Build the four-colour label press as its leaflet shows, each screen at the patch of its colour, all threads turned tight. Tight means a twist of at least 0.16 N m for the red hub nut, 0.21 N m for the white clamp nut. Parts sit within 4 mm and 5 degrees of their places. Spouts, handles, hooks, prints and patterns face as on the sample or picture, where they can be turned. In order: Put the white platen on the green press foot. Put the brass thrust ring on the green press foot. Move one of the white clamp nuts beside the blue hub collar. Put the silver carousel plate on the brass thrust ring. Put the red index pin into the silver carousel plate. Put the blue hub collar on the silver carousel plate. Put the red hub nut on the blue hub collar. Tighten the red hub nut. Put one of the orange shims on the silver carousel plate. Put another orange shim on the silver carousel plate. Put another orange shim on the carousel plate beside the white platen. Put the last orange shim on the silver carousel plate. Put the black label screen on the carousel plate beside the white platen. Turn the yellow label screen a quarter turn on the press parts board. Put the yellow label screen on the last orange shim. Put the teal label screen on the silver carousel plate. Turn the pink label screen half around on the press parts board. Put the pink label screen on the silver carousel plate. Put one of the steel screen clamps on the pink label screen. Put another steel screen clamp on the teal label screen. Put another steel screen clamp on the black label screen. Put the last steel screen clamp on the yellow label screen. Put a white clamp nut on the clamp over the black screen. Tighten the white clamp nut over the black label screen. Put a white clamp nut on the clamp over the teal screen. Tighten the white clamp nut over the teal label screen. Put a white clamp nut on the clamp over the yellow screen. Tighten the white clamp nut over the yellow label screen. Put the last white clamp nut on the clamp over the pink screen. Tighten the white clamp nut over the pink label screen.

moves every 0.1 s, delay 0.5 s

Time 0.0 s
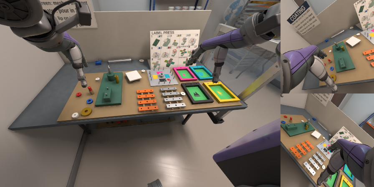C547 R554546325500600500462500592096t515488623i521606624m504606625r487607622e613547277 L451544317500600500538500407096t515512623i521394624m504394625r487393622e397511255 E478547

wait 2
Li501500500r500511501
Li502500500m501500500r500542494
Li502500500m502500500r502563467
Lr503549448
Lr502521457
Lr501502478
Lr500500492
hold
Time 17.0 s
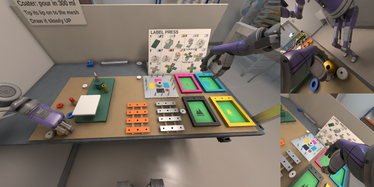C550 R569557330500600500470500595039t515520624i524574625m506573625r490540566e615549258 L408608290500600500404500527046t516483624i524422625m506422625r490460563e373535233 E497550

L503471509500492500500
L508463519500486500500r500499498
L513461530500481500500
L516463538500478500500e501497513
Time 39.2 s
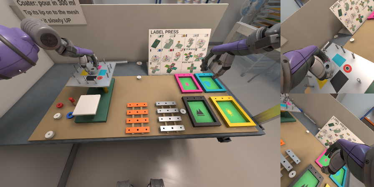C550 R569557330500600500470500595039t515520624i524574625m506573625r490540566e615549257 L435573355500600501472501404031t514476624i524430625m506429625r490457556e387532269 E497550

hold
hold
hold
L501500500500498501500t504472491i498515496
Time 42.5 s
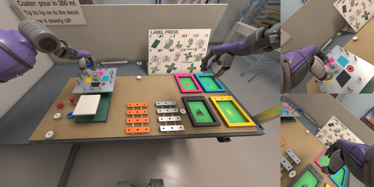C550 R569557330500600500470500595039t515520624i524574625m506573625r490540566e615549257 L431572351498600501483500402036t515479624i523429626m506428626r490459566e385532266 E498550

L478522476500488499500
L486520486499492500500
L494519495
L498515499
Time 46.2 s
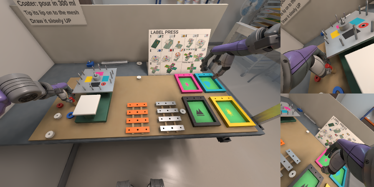C550 R569557330500600500470500595039t515520624i524574625m506573625r490540566e615549257 L406598325500600501525501403009t515464623i524439625m506441624r490460563e374534238 E497550

L500487500m500509496r500499498
L500474500
L501459500
L503450501i498511496r500499499
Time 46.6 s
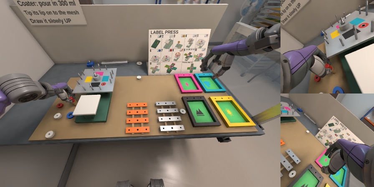C550 R569557330500600500470500595039t515520624i524574625m506573625r490540566e615549257 L406598325500600501525501403009t515464623i524440625m505441625r490460560e374534238 E497550

L512448505e501490510
L523452511500500499500
L536464517
L545479521
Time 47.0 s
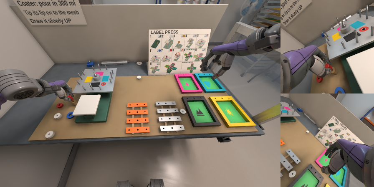C550 R569557330500600500470500595039t515520624i524574625m506573625r490540566e615549257 L406593325500600501525501403009t515464623i524440625m505441625r490458557e373533237 E498550

L550493524501500500500
L551501524e523503548
L551509523e526504546
L546512521501500500500e525506539
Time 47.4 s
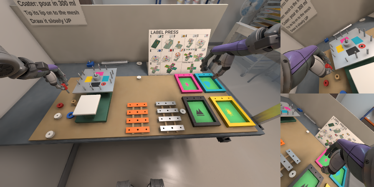C550 R569557330500600500470500595039t515520624i524574625m506573625r490540566e615549258 L411572328500600501525501403009t515464623i524440625m505441625r490457556e374529241 E498550

L535515516
L523513511
L511508505
L503504501
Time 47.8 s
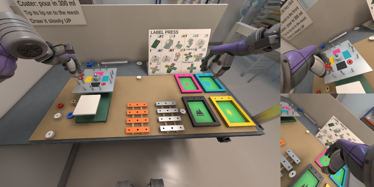C550 R569558330500600500470500595039t515520624i524574625m506573625r490540566e615549257 L431567337501600501525501403009t515464623i524440625m505441625r490457556e382531261 E497550

hold
hold
L499503499501501499500
L499506499502501499500
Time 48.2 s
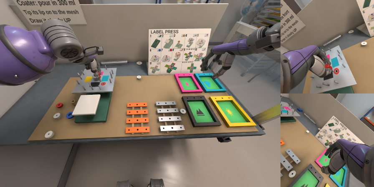C550 R569557330500600500470500595039t515520624i524574625m506573625r490540566e615549258 L446572344501600502525502403009t515464623i524440625m505441625r490457556e391533274 E497550

L500507499502500499500
L500506500
L500505500
L500504500
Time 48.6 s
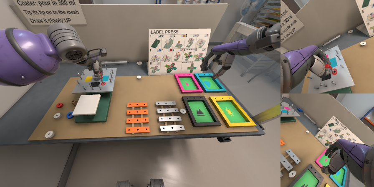C550 R569557330500600500470500595039t515520624i524574625m506573625r490540566e615549258 L447573344501600502525502403009t515464623i524440625m505441625r490457556e392533274 E498550

L500503500
hold
hold
hold
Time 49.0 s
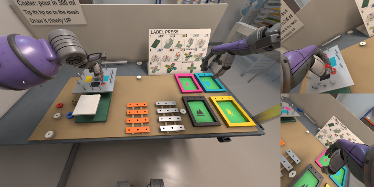C550 R569557330500600500470500595039t515520624i524574625m506573625r490540566e615549258 L447575344502600504525504403009t515464623i524440625m505441625r490457556e391535273 E498550

hold
L499502499
L499504499
L500506500
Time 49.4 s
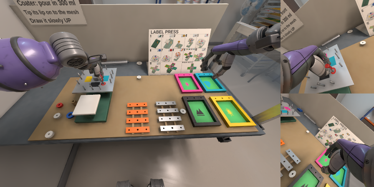C550 R569557330500600500470500595039t515520624i524574625m506573625r490540566e615549258 L447577344502600504525504403009t515464623i524440625m505441625r490457556e391536273 E497550

L500507500
L500507500
hold
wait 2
L500503500
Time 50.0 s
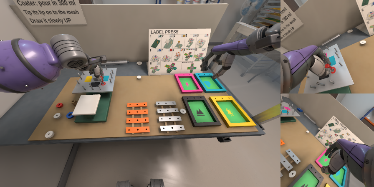C550 R569557330500600500470500595039t515520624i524574625m506573625r490540566e615549258 L447578344502600504525504403009t515464623i524440625m505441625r490457556e391536273 E497550

L500507500
L500508499
L500507499
L500504500t501482493i498512495m501508496
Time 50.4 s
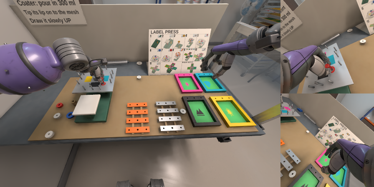C550 R569557330500600500470500595039t515520624i524574625m506573625r490540566e615549258 L447580344502600504525504403009t515464623i524440625m505441625r490457556e391537272 E497550

hold
hold
hold
Lt501490497i499506498m499505498
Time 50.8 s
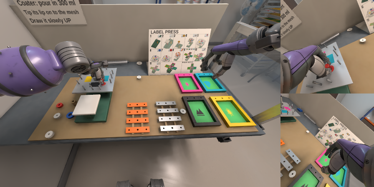C550 R569557330500600500470500595039t515520624i524574625m506573625r490540566e615549258 L447582344502600504525504403009t515464623i524440625m505441625r490457556e391538272 E497550

Lt501500500i500499500m500501500
Lt500501500m500499500
Lt500501500i500498500m500498500
Lt500501500i500498500m500498500
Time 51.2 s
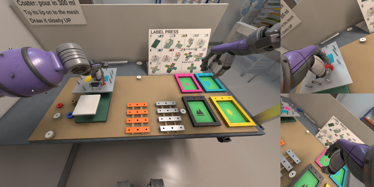C550 R569557330500600500470500595039t515520624i524574625m506573625r490540566e615549258 L447583344502600504525504403009t514465623i524440625m507441625r490457556e391538272 E497550

Lt500502500i500498500m500497500
Lt500503500i500497500m500497500
Lt500503500i500498500m500497500r500501502
Lt500503500r500501505
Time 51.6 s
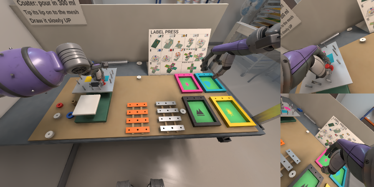C550 R569557330500600500470500595039t515520624i524574625m506573625r490540566e615549258 L447583344502600504525504403013t515467624i524439625m506440625r490457556e391538272 E497550

Lr500501505
L500494500m500499500r500501506
L500482500i500499500r500501505
L497476497500501500500t501506500i500494500m500494500
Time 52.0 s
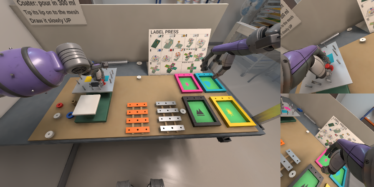C550 R569557330500600500470500595039t515520624i524574625m506573625r490540566e615549258 L447583344502600504525504403018t514469624i524436625m506436625r490457556e391538272 E497550

L492478492500503501500t501512500i500488500m500489500r500501502e491486491
L481484483499506501500m500490500
L469490473499510500500
L461497465499513500500
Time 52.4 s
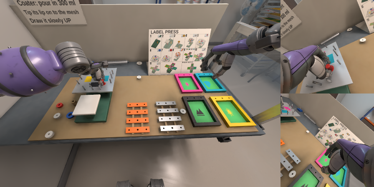C550 R569557330500600500470500595039t515520624i524574625m506573625r490540566e615549258 L447581344502600504525504403022t514471624i524435625m506434625r490459563e391538272 E497550

L458503461498514501500
L458508461498514501500
L459513462498515500500
L460519464499515500500
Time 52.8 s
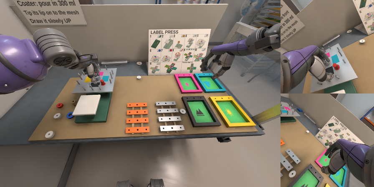C550 R569557330500600500470500595039t515520624i524574625m506573625r490540566e615549257 L441573339501600504519503402043t515482624i524424625m506424625r490460566e387534268 E497550

L462526467499514501500
L469535472499513501500
L478543480499511501500
L487543489499508501500
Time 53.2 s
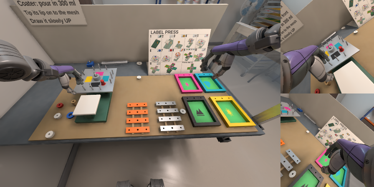C550 R569557330500600500470500595039t515520624i524574625m506573625r490540566e615549257 L424575323501600502498502400045t515483624i524423625m506423625r490460566e375530243 E498550

L495534496
L499522499
L500509500
hold
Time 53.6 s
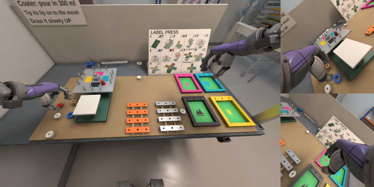C550 R569557330500600500470500595039t515520624i524574625m506573625r490540566e615549258 L409588310500600500478501402045t515483624i524423625m506423625r490460566e372526221 E497550

hold
L500507500
L500514501500500499500
L500515501
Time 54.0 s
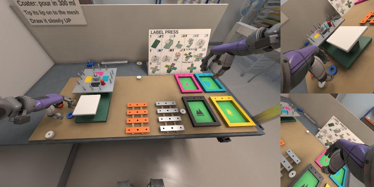C550 R569557330500600500470500595039t515520624i524574625m506573625r490540566e615549257 L407600308500600500473500404045t515483624i524423625m506423625r490460566e372526220 E497550

L500512500t500497500i500502500m500502500
L500510500t500492500i500508500m500508500
L500509500t500488500i500512500m500512500
L500506500t500493500i500508500m500507500
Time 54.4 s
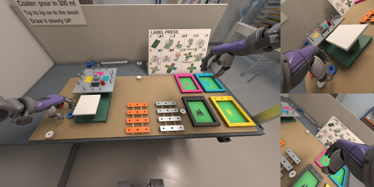C550 R569557330500600500470500595039t515520624i524574625m506573625r490540566e615549258 L407602308500600500473500404045t515483624i524423625m506423625r490460566e372527221 E497550

Lt500494499i499502499m500502499r500500499
Lt502482495i498505498m500506497r500500497
Lt503472491i498511497m499511495
Li498512497r500500497
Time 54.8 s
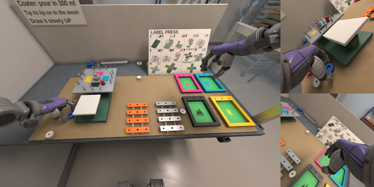C550 R569557330500600500470500595039t515520624i524574625m506573625r490540566e615549258 L407607308500600500473500404035t515478624i524428625m506428625r490460566e372528223 E497550

Lt502473491i498514496m500514495r500500497
Li498515496
Lr500499497
hold
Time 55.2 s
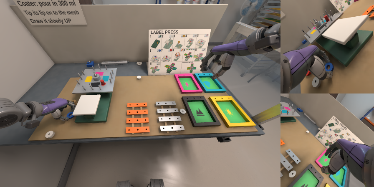C550 R569557330500600500470500595039t515520624i524574625m506573625r490540566e615549258 L407608308500600500473500404028t515474624i524431625m506431625r490460564e372529223 E497550

Lr500499497
L500499500
L500490500
L500478501i498514496r500499499
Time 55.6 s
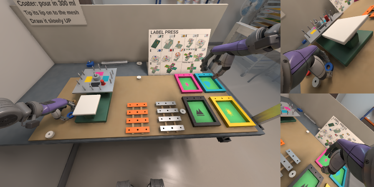C550 R569557330500600500470500595039t515520624i524574625m506573625r490540566e615549257 L407608308500600500473500404027t515474624i524431625m506431624r490460560e372529223 E497550

L503466506
L508458513
L512457521
L516460527
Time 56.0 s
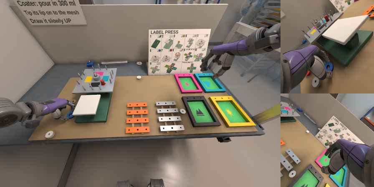C550 R569557330500600500470500595039t515520624i524574625m506573625r490540566e615549257 L407607308500600500473500404027t515474624i524432625m506432624r490459557e372529223 E497550

L520465533
L522471537e504507542
L523476540e508505546
L524479542e512503549
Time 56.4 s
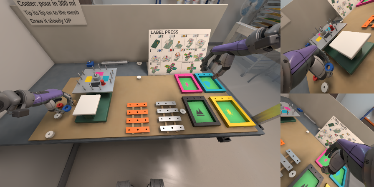C550 R569557330500600500470500595039t515520624i524574625m506573625r490540566e615549258 L409593312500600500474500404027t515474624i524432625m507432624r490458556e372527222 E497550

L526484543
L525486543
L525489542
L522494538
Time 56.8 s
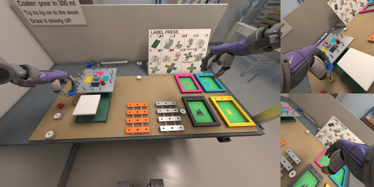C550 R569557330500600500470500595039t515520624i524574625m506573625r490540566e615549258 L418579326501600500473500404027t515474624i524432625m507432624r490458556e373530235 E497550

L518499530
L511502520
L505502510
hold
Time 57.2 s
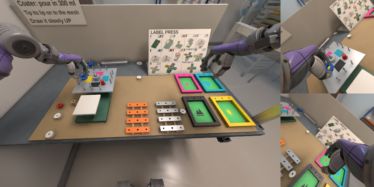C550 R569557330500600500470500595039t515520624i524574625m506573625r490540566e615549257 L428572344501600499473500404027t515474624i524432625m507432624r490458556e379531256 E498550

L500501500
hold
hold
hold
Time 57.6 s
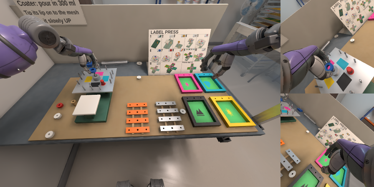C550 R569557330500600500470500595039t515520624i524574625m506573625r490540566e615549257 L435571355500600499473499404027t515474624i524432625m507432624r490458556e387532269 E497550

L500503500500500499500
L500507500t504472490m499513496r500499499
L500510500499500499500
L500512500
L500511500e500500500
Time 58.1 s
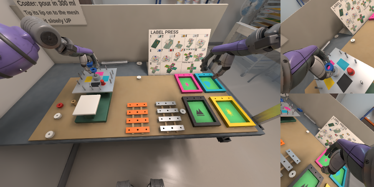C550 R569557330500600500470500595039t515520624i524574625m506573625r490540566e615549257 L435572355500600500473500404027t515474624i524432625m507432624r490458556e388533270 E497550

L500510500
L500508500
L500508499
L500507500
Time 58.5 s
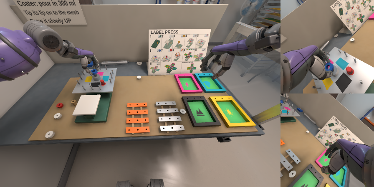C550 R569557330500600500470500595039t515520624i524574625m506573625r490540566e615549257 L435575355502600499473499404027t516474624i524431625m506432625r490457556e388534269 E497550

hold
Lt502473490
hold
hold
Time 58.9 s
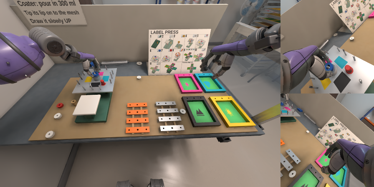C550 R569557330500600500470500595039t515520624i524574625m506573625r490540566e615549258 L435579355502600499473500404027t516474624i524431625m506432625r490457556e387534269 E497550

hold
Lt501486496i499507498m500506498
Lt500500501i500501500m500501500
Lt500501500i500499500m500499500
Lt500501500i500498500m500498500
Lt500501499i500497500m500498500
Lt500502500i500497500m500497500
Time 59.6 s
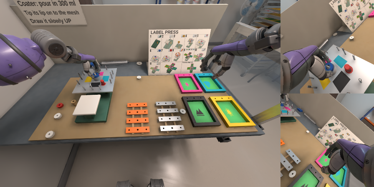C550 R569557330500600500470500595039t515520624i524574625m506573625r490540566e615549258 L435580355502600499473499404027t516474624i524431625m506432625r490457556e387535269 E497550

Lt500505500i500495500m500496500r500502504
Lt500504500i500497500r500503506
Li500499500m501498500r500503507
Lr500501506
L500493500t500502500i500499500m500498500
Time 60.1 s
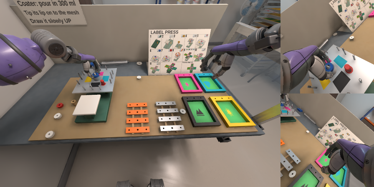C550 R569557330500600500470500595039t515520624i524574625m506573625r490540566e615549257 L435580355502600499473499404033t516477624i524429625m506430625r490457556e388535269 E497550

L499482499m500498500r500499502
L493475495500498500500
L482475487500497500500r500500501
L470482479500496500500
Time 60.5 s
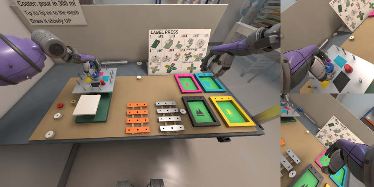C550 R569557330500600500470500595039t515520624i524574625m506573625r490540566e615549257 L435580355502600499473499404041t515481624i524425625m506426625r490460561e388535269 E497550

L459493473500495500500
L455504469500494500500
L455511469500494501500
L456517470500494501500
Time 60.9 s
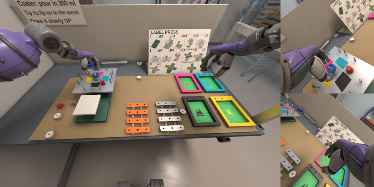C550 R569557330500600500470500595039t515520624i524574625m506573625r490540566e615549257 L434574355502600499474499403044t515483624i524424625m506424625r490460565e387533268 E498550

L456522470500493500500
L458526471500493500500
L460530473500494500500
L464535476499495501500
